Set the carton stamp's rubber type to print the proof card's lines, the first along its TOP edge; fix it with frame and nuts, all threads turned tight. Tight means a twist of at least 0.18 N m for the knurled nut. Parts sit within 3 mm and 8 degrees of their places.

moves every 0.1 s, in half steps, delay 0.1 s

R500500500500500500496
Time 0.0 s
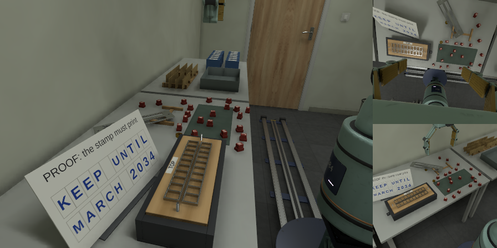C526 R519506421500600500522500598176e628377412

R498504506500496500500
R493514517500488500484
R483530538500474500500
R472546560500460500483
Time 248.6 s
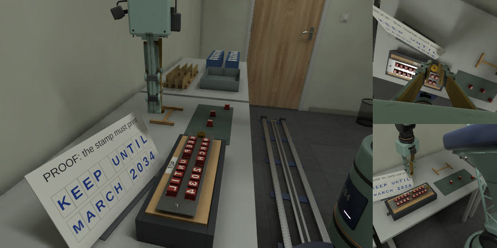C526 R482552387499600501493499600023e574394380

R520502437499410497500
R520502437496410499500
R520502437496410499500
R520502439498412499500
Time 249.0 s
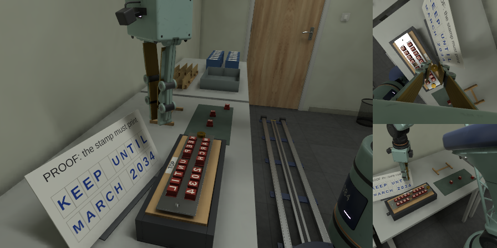C526 R486553372500600501431499572023e576392373

R520502437498412499500
R521504435496410499500
R521504435496408499500
R521504435498406499500
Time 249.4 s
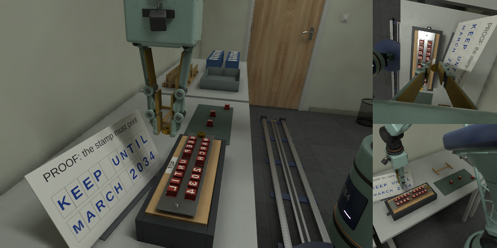C526 R491554359499600501401499512023e579391367

R522502433498406499500
R522504433498406499500
R521504435497406497500
R520514437496410499500
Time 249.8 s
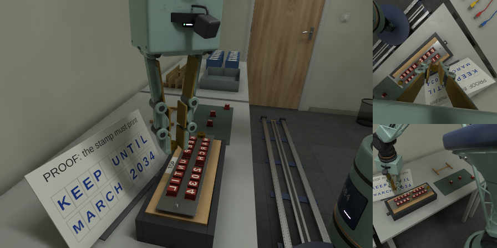C526 R495555344499600501417500444023e581390360

R519536441496416499500
R514558454498434499500
R508572475498466499500
R503566493496490500500
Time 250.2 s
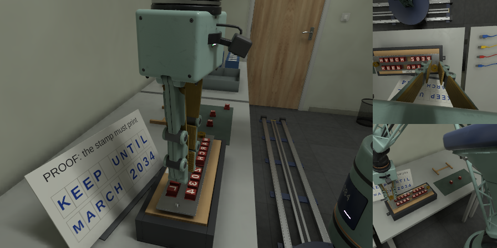C526 R499562332500600501465501406023e578393354

R499548502
R501528503
R500514500
R500506500
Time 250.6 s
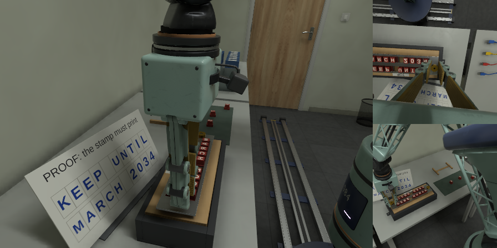C526 R500573331500600499470499405023e571397352

hold
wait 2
R498500499
R498502499
R498504499
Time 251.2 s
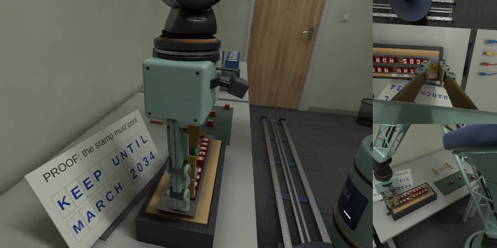C526 R500574331500600499470499405023e571397352

R500504500
R500506500
R500508500
R500508500
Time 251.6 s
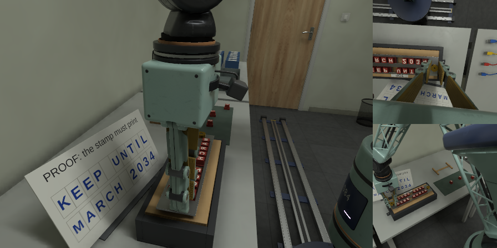C526 R500575331500600499470499405023e570398351

hold
R498502499501500498505
hold
hold
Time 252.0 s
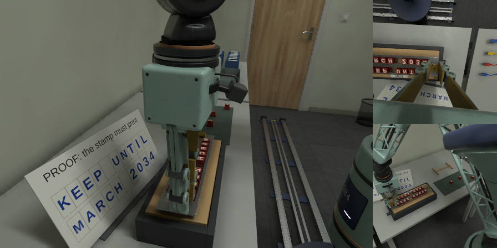C526 R500576331500600500470500405023e569398351

hold
hold
R497502497499532502500
R496502494499566502500
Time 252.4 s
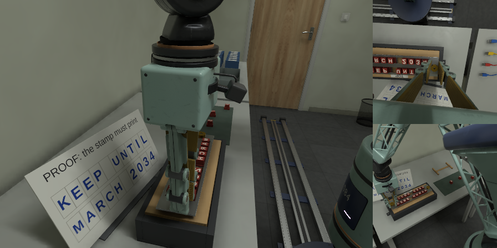C526 R499576331501600500470500405023e569398351

R494502493500580500500
R493500495498580499500
R493502495497580501500
R493502497499580502500
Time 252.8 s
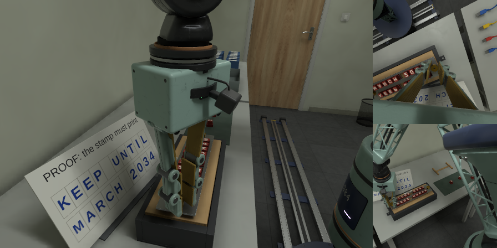C526 R499576330501600500425501434023e568399350

R493502497501580503500
R492502499499580502500
R492500499497580501500
R491500501497580501500
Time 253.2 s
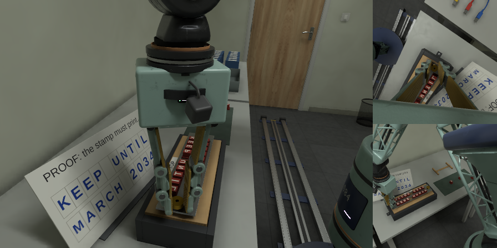C526 R497576329500600501401500490023e568399350

R493500502502582501500
R492502503502582501500
R494500504500582500500
R494500504499582502500
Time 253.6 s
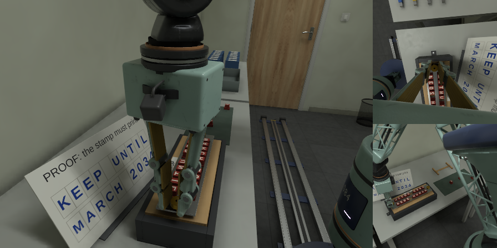C526 R496576329500600501413500550023e567400350

R496500505501582503500
R495502507502582501500
R497500507500582500500
R498500506500582500500
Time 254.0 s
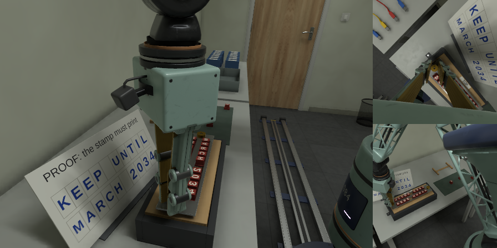C526 R495576331500600500459500591023e566400351

R500500506502578501500
R500500504502554501500
R499500502
hold
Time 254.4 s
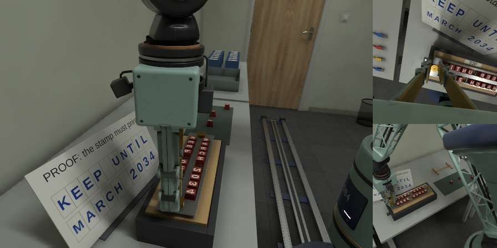C526 R494576332500600500512500599023e566400351

hold
R500500500500500500510
R500500500500500500504
hold
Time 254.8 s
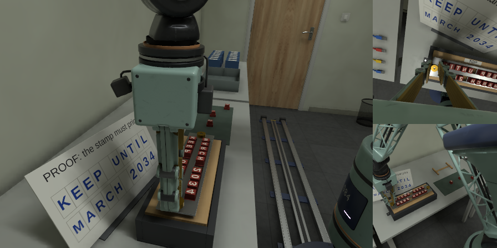C526 R494576332500600500513500599023e566400351

hold
R499502497500488500500
R498502495498456499500
R497500492498428499500
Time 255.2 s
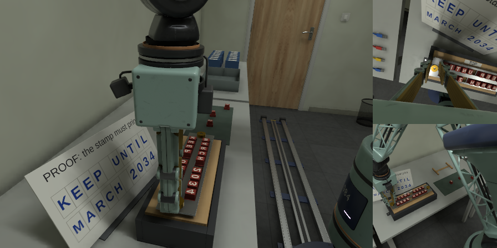C526 R494576332500600501505499600028e566400351

R498498493500418500500
R503500493500418500500
R505500491500418500500
R505500491500418500500
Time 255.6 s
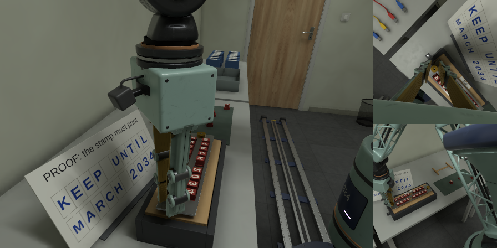C526 R494576330500600500446500584028e566400351

R507500492500418500500
R508500497500418500500
R508500497500418500500
R508500497500418500500
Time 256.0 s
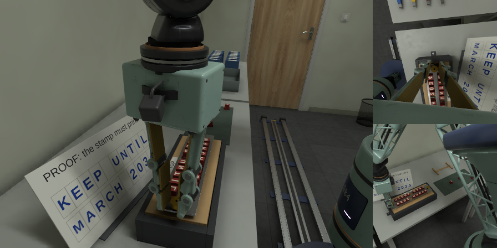C526 R496576329500600500407500537028e567400350

R509500499498418499500
R508500501498420499500
R507500503500422500500
R509500504500422500500
